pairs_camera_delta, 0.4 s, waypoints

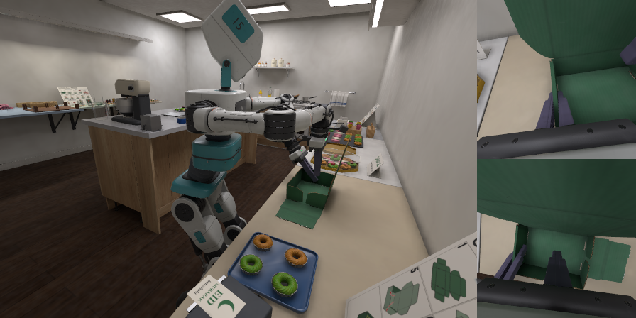R 333 58 916, 9 91 41, -50 40 -77, 0. L 379 96 1066, 56 83 -6, -51 28 -81, 9. Base. Camera 1290, 4 -94 -34

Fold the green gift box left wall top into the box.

R: position x=+55 y=-20 z=+73 rotation rx=+2.6 ry=+1.3 rz=-4.4 | L: position x=+0 y=+8 z=+3 rotation rx=+0.2 ry=-0.3 rz=+0.8 grip=-8 | base forward=+0 left=+0 turn_left=+0.0
